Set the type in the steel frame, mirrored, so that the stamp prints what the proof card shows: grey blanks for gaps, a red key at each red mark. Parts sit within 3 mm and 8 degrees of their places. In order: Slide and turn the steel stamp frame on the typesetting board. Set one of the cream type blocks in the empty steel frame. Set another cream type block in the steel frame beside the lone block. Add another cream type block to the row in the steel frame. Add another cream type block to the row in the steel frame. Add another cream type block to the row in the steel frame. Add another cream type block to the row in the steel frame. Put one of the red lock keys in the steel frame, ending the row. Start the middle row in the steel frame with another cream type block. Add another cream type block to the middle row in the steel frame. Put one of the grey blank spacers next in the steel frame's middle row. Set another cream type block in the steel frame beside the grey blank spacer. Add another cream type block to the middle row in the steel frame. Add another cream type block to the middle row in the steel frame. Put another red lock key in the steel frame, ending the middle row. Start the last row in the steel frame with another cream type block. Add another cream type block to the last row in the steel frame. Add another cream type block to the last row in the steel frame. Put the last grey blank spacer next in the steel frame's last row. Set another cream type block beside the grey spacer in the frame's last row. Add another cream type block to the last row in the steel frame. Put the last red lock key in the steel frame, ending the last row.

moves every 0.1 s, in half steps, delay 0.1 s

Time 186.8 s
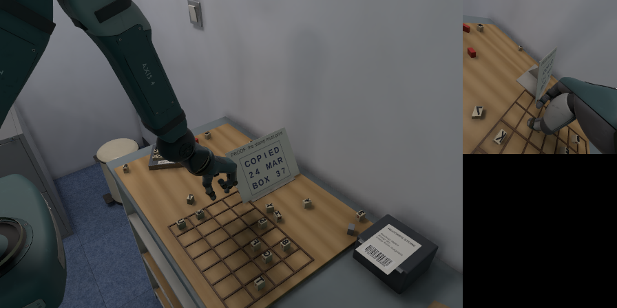C535 R489640405492600505586504551014t515526624i515567626m507544574e445504366

R620518459505534503500
R607518468503526502500
R587516479503520502500
R563514485503514499500
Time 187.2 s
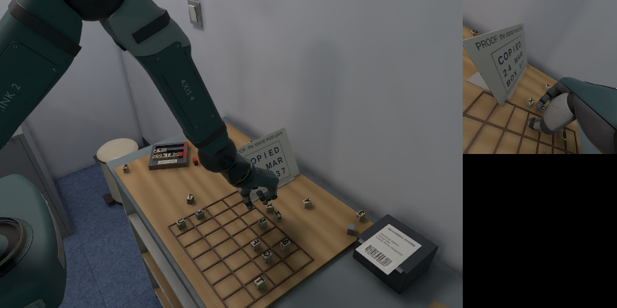C535 R510644399490599510594506533014t515526624i515567626m507544574e455511362

R540514489
R523512493
R511508497500502500500
hold
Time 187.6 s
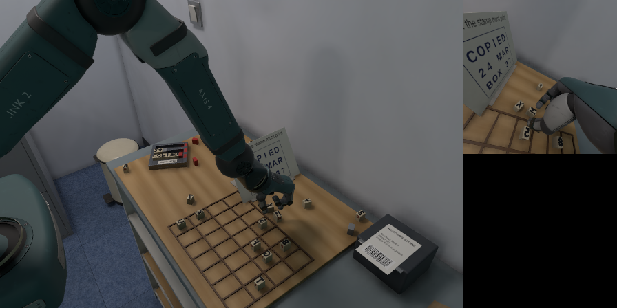C535 R516646398491599511595505530014t515526624i515567626m507544574e459514362

R501502498
hold
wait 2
R507506507498496499500
R516512512497492498500
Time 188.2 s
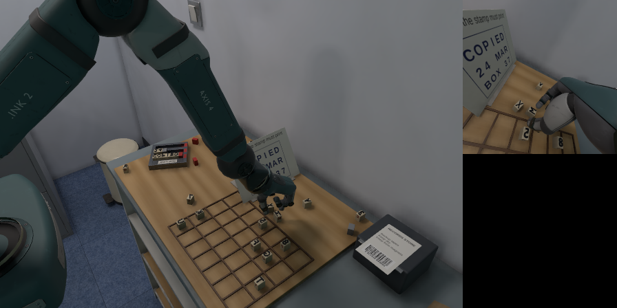C535 R516646398491599511595505530014t515526624i515567626m507544574e459515362

R514522511
R506526506498496499500
R502526501
R500520500500500500500
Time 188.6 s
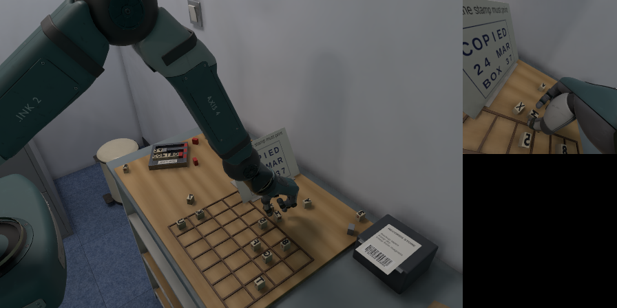C535 R518651400492599508594505533014t515526624i515567626m507544574e462519364

R500512500
R500504500
hold
hold
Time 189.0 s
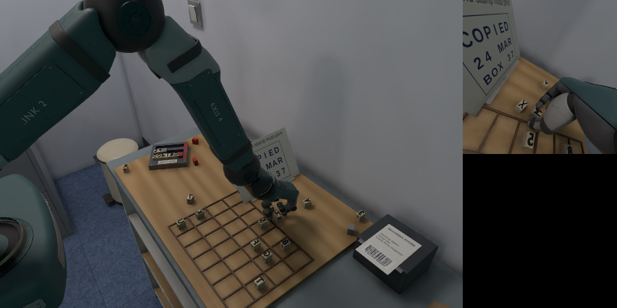C535 R518653400492599509594505533014t515526624i515567626m507544574e462521364

Rt500505500i500494500
hold
Rt500505500i500494500
Rt500504500i501494500
Rt500504500i501494500
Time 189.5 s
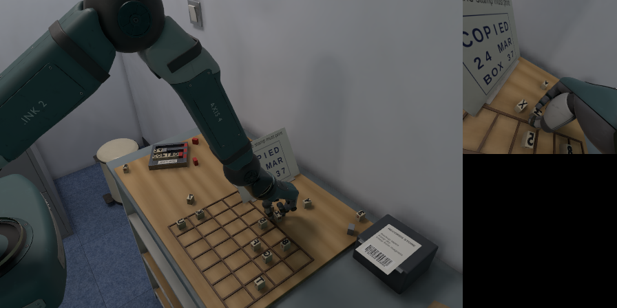C535 R518653400492599509594505533006t515531624i515561626m507544574e462521364

Rt500504500i501494500
Rt500502499i500497499
Rm499500499
Rm500500498
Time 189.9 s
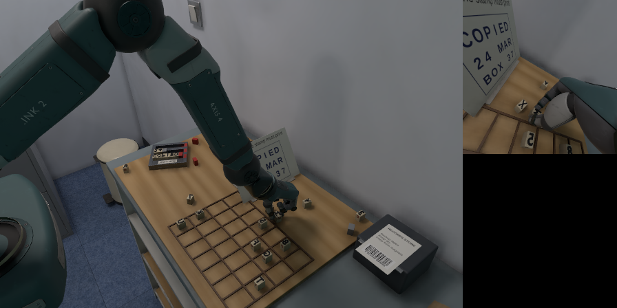C535 R518653400492599509594505533004t515532625i516558626m507544574e462521364

Rm500500498
hold
hold
R497482501
R487466501500498500500
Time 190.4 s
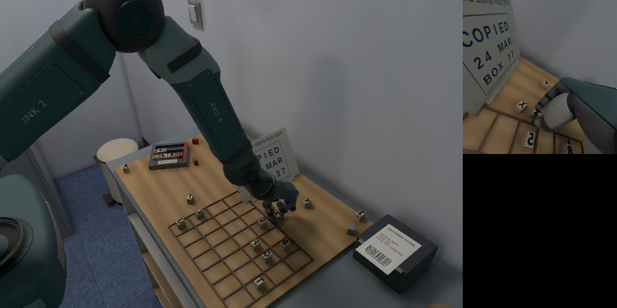C535 R518653400491599509594505533004t515532624i516558626m507544572e462520364

R453462508500494500500
R415470515500488500500
R391478524500482500500
R378484530500478500500
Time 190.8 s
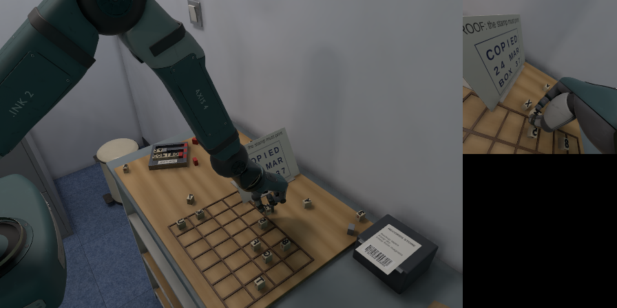C535 R506646402491599508592505539004t515532624i516558626m507544572e454511365

R373486534499476502500
R373488536499476502500
R373492541499474502500
R373496548502470501500
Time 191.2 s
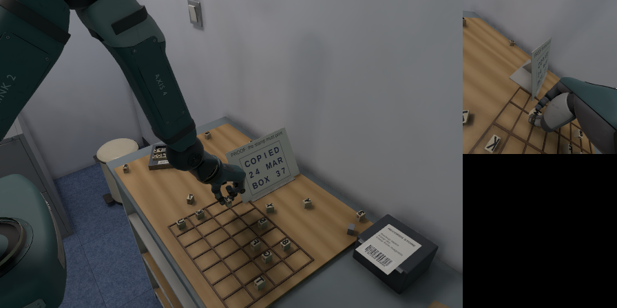C535 R481643408490599506584505554004t515532624i516558626m507544572e443505370

R377502560502468501500
R384506572499466502500
R394512582499466502500
R403516590502468501500
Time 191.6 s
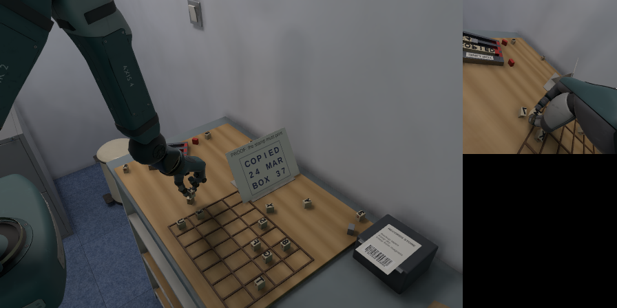C535 R457643420489599503569505572004t515532624i516558626m507544572e432505379

R419520588502472501500
R435522582502478501500
R457526561499486502500
R473528540499492502500
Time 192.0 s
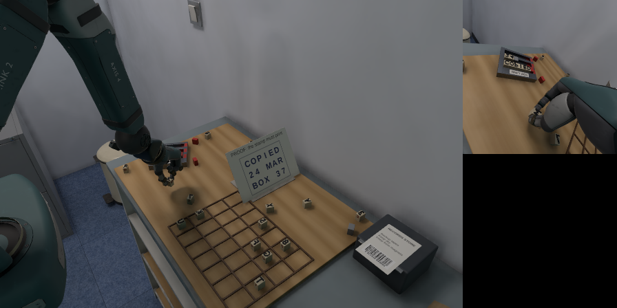C535 R442648437488599501554506584004t515532624i516558626m507544572e426510389

R486526519502496501500
R493520507
R499512502502502501500
R500506500502506504500
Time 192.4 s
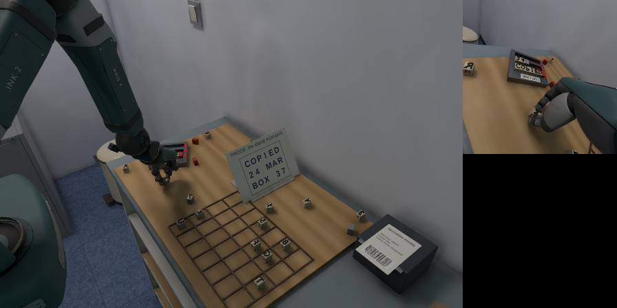C535 R440653440488599501553505584004t515532624i516558626m507544572e426514392

R501504498508520510500
R502504497514534518500
R502504497525548525500
R501504494533556530500
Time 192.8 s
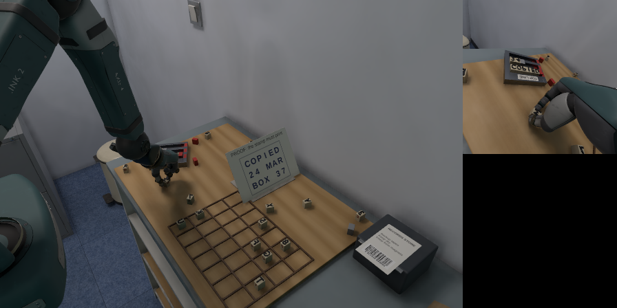C535 R440653440478596515570505571004t515532624i516558626m507544572e427516393

R500504493541558533500
R498506492546554531500
R500508493550544526500
R500508493546534521500
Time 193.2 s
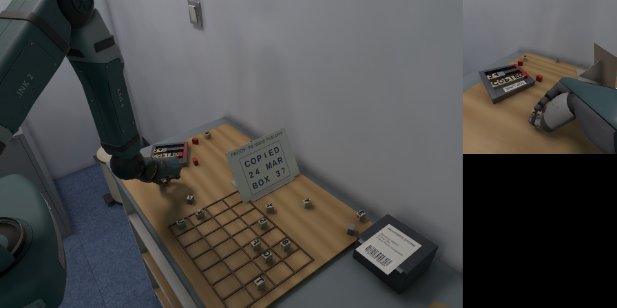C535 R440654440471579554591505542004t515532624i516558626m507544572e430524398

R500506493537524516500
R500504496527514510500
R501502498514508504500
R500502500
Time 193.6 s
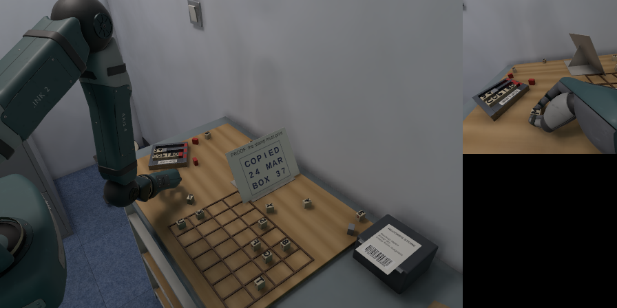C535 R440654440473565571595505532004t515532624i516558626m507544572e432534402

hold
R500500500500500500500
Rt500501500
Ri500499500
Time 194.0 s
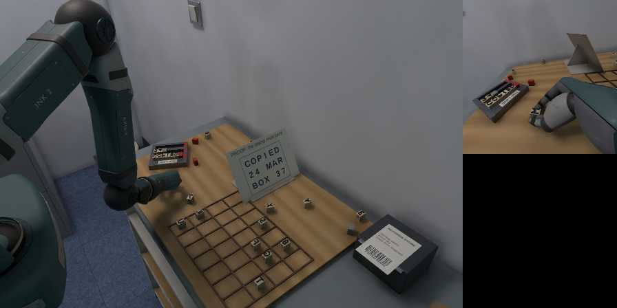C535 R440654440473564572595505531004t515532624i516558626m507544572e432534402

Rt500499500i500501500
Rt500497500i500503500
Rt500495500i499505500
hold
